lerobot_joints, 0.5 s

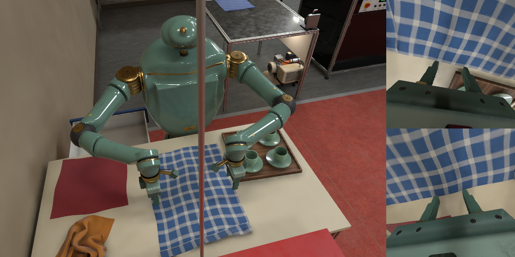R joints 89 44 -79 100 118 -113 2, 528 -219 868, 0 0 -100, 100 -1 0, 56. L joints 96 23 -88 89 119 -109 12, 536 89 868, 0 1 -100, -100 -1 0, 56. Torso joints 238. Base. Camera 1129 -194 1774, -71 15 -69, 24 97 -2
{"right_j1.pos": 89.4, "right_j2.pos": 43.9, "right_j3.pos": -79.5, "right_j4.pos": 99.6, "right_j5.pos": 118.2, "right_j6.pos": -113.3, "right_j7.pos": 2.3, "right_grip.pos": 51, "left_j1.pos": 95.7, "left_j2.pos": 23.4, "left_j3.pos": -87.9, "left_j4.pos": 89.5, "left_j5.pos": 119.1, "left_j6.pos": -109.3, "left_j7.pos": 11.9, "left_grip.pos": 51, "t1.pos": 238.3, "forward.pos": 0.0, "left.pos": 0.0, "turn_left.pos": 0.0}

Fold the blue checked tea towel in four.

{"right_j1.pos": 88.1, "right_j2.pos": 43.6, "right_j3.pos": -79.8, "right_j4.pos": 100.2, "right_j5.pos": 116.8, "right_j6.pos": -112.3, "right_j7.pos": 2.6, "right_grip.pos": 51, "left_j1.pos": 94.3, "left_j2.pos": 23.1, "left_j3.pos": -88.0, "left_j4.pos": 89.7, "left_j5.pos": 117.9, "left_j6.pos": -108.2, "left_j7.pos": 11.8, "left_grip.pos": 51, "t1.pos": 238.3, "forward.pos": 0.2, "left.pos": 0.0, "turn_left.pos": 0.0}
